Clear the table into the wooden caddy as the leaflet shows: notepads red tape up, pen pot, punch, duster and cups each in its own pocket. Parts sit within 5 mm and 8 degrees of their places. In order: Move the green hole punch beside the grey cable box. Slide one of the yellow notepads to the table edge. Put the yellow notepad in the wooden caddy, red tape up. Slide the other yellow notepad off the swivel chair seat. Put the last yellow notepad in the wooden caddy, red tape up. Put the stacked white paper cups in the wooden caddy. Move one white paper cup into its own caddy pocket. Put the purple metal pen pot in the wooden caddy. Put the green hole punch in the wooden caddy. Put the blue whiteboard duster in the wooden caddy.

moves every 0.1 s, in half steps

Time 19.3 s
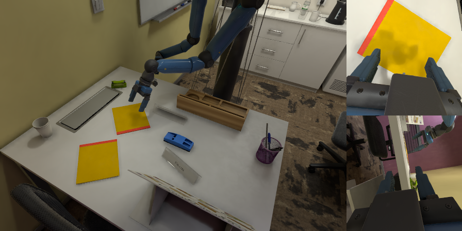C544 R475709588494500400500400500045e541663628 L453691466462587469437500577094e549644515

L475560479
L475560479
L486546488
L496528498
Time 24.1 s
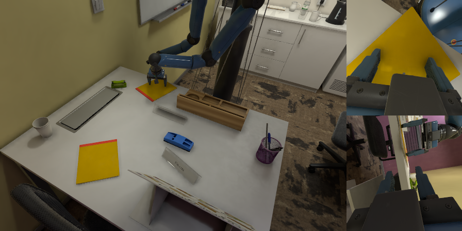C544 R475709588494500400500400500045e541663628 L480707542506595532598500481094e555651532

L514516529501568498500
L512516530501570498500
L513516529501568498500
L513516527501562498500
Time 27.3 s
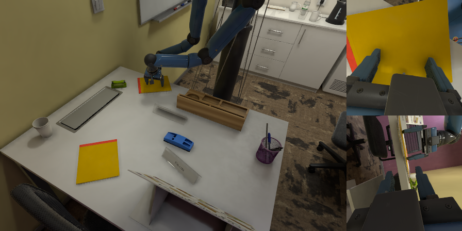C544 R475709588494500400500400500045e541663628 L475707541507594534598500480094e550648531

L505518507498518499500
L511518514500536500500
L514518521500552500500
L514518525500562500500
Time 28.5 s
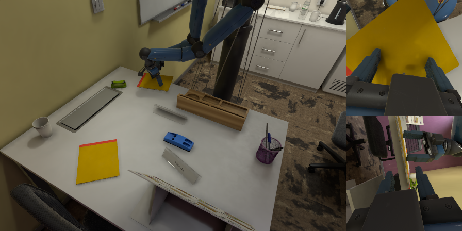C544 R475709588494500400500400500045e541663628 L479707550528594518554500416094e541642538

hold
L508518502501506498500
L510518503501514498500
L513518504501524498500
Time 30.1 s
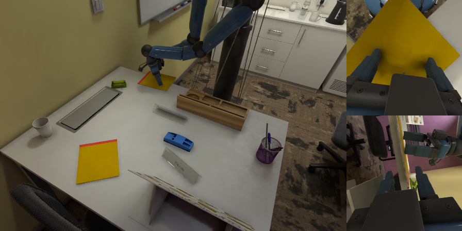C544 R475709588494500400500400500045e541663628 L483707553532595505517500402094e543643542

hold
hold
R494500495500496500500 L509500504
R488500487500490500500 L513480504
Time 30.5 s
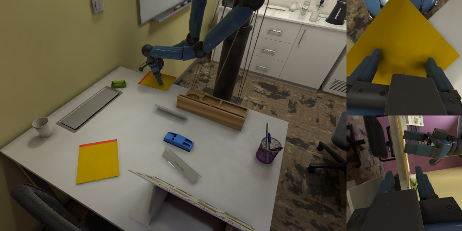C544 R474709587496500400500400500045e540663629 L484706553533594505517500401094e543644542

R479500479500484500500 L516462504501502498500
R478498471500480500500 L514470503
R486498479500486500500
hold
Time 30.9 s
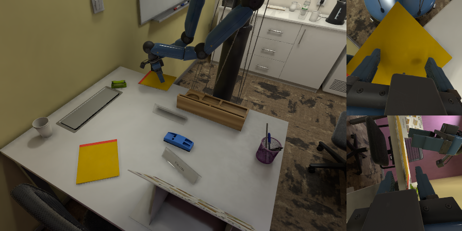C544 R470709583507500400500400500045e530662630 L486702554533594506516500401094e546646542

hold
L500498500
hold
hold
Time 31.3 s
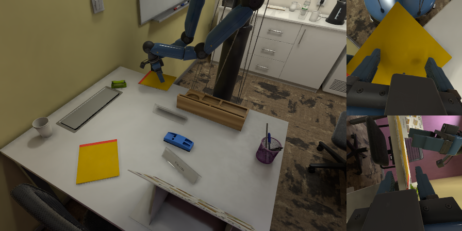C544 R471709583507500400500400500045e530662630 L486701553533594506516500401094e546645542

R500500487500498500500 L493496487498500508500
R502498474500494500500 L483492471496500518500
R504498462 L478486449494494526500
R505500453 L480480428492484530500
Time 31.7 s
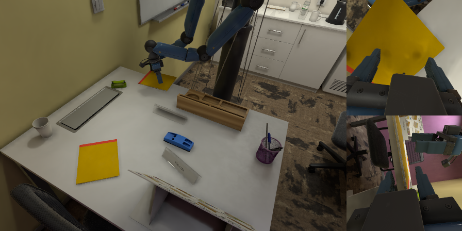C544 R471709576510500401500400500045e530662629 L482699545519598503520499402094e550648540

R506500461 L493480411492472525500
R504500475 L503482412494466517500
R501500489 L504490446496478509500
R499500497 L502498483496492503500
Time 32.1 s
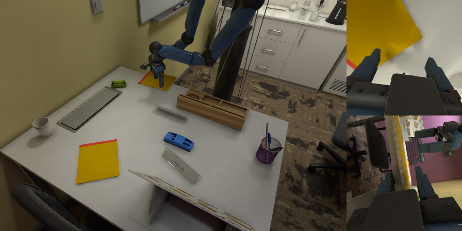C544 R472709571510500400500400500045e531662628 L482696530507600502538499408094e556652534

hold
hold
hold
hold
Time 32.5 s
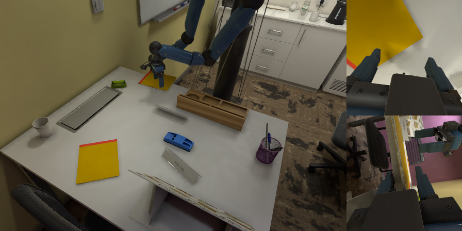C544 R471709571510500400500400500045e531662628 L482696530507600501538498408094e556652534

R500498500502500501460 L504492460499482506500
R500498500500500500460 L508482417496464512500
R503500499500500500460 L511482405497458514500
L511482411497460514500
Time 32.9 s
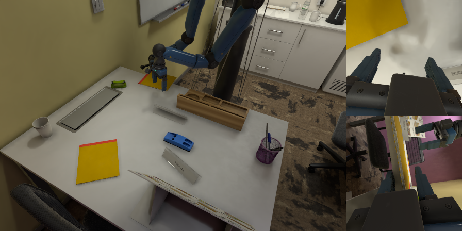C544 R472708571510500400500400500035e531662628 L484692514498600500561501421094e560654530

R500500500500500500460 L509486433499470511500
R499500502500500500472 L505492458499482506500
L501496480498492504500
hold
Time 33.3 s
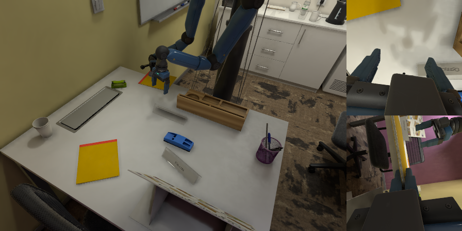C544 R471709571510500400500400500009e531662628 L484691505493600499570504429094e562654526

hold
hold
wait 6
L506498505502488501500
L517498511501472503500
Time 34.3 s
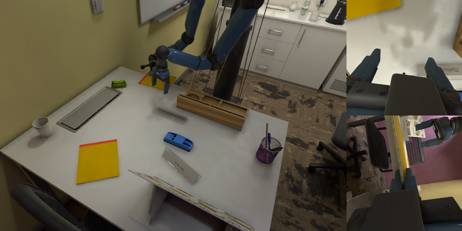C544 R471709571510500400500400500009e531662628 L485691506493600499572505431094e563655527

L532500521504452506500
L545502527507434508500
L552500530509422509500
L555500534509418509500
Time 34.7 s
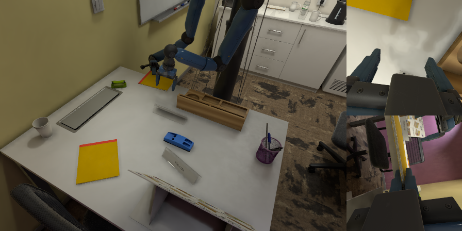C544 R471709571510500400500400500009e531662628 L494690511487599499595512473094e574659530

L555500534511416510500
R500498500 L556500532513416511500
R500494500 L555500534514418512500
R501486498 L555500534517418511500
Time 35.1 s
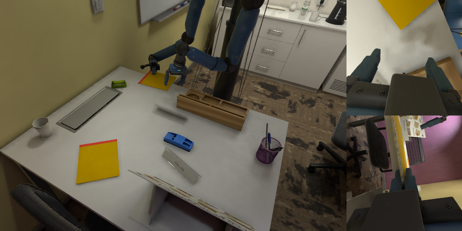C544 R471708571510500400500400500009e531662628 L505690518481598498594519529094e591663535

R500472496500498500500 L554504531520418510500
R500456491500496504500 L552508530521418512500
R501432471501488516500 L548518529521418511500
R503410450500478527500 L545528527523418512500
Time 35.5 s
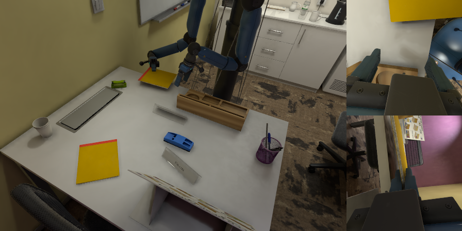C544 R471698568514503401506400498009e535663628 L518692526473596497549516586094e608663538

R503402441499474533500 L538538523523422512500
R503400439496472534500 L532540521521430511500
R505402436496470534500 L524530514519448507500
R509408433496470536500 L513518509513468504500
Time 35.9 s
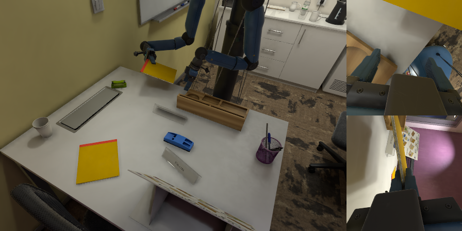C544 R472676554534509406532405503009e530662625 L525700530467594497498502600094e623660539

R518414428492470538500 L504510504505486503500
R525420423489468539500
R531426419489466539500 L500500500500500500500
R537430416487464540500 L501498498
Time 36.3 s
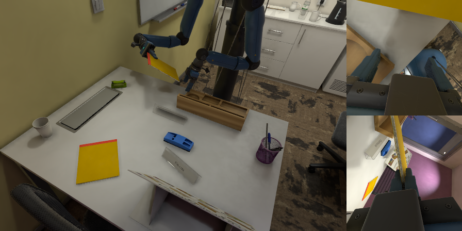C544 R478658537553517417557420519009e519659618 L526702531466594497491500600094e624659539

R546436416484464541500
R553442417483466538500
R561446419479466537500
R568452422478464536500
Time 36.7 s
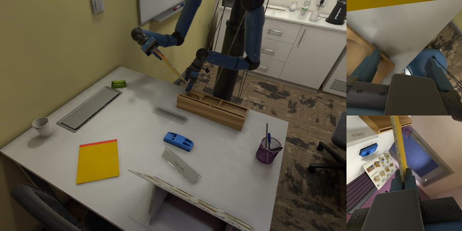C544 R487646520566525429569441542009e511654604 L526702530466594497491500600094e624659539

R575462426476464535500
R582474429476466535500
R591486434474466534500
R593496439471464530500
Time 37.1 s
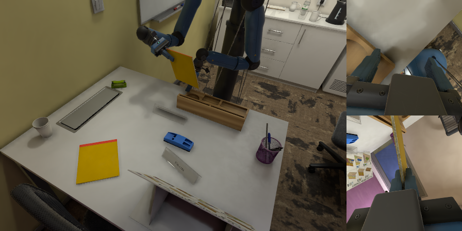C544 R508639502576535445564475573009e511649591 L526702530466594497492500600094e624659539

R587502447474468525500
R573506456478474522500
R553506470484482514500
R531502482489490508500
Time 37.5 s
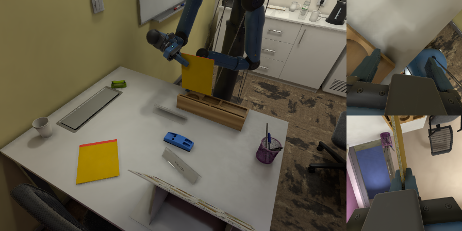C544 R524640492580540455549498587009e515645582 L526701530466594497492500600094e624659539

R513500493
R503500499500498500500
R499500502
hold
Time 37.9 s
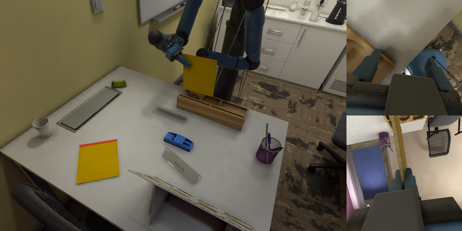C544 R526640491580541457547500588009e516645581 L526701530466594497492500600094e624659539

hold
hold
hold
R499498502
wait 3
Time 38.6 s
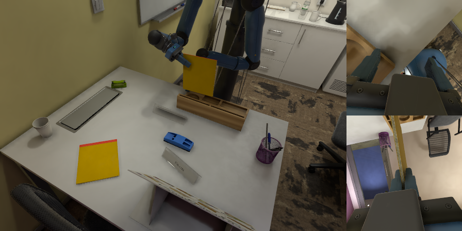C544 R526640491580541457547500588009e515645581 L526701530466594497492500600094e624659539

R494506486
R487514469
R485514463500502500500
R486514466 L500500500
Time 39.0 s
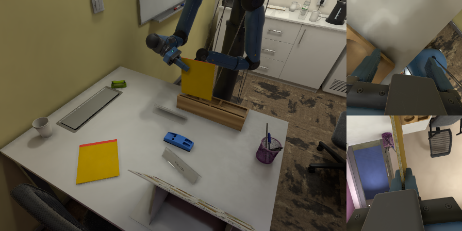C544 R523643484580541456548500588009e514642577 L526702530466594497492500600094e624659539

R492508480
hold
hold
hold
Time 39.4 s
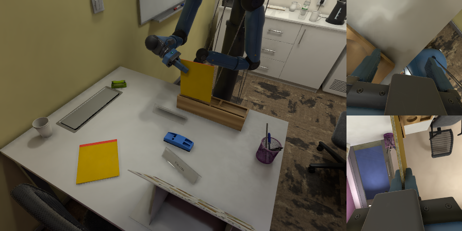C544 R522644483580541456548500588009e513641576 L526701530466594497492500600094e624659539

R500500500
R500502500
R500508500
R502514501
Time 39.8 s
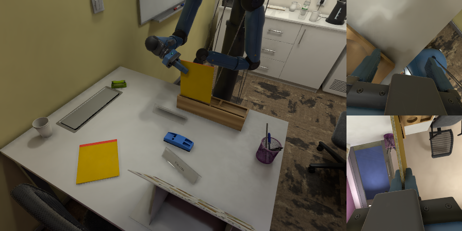C544 R522645483580541456548500588009e513641576 L526702530466594497492500600094e624659539

R499514502
R497512501
R494508504501500498500
R490504506
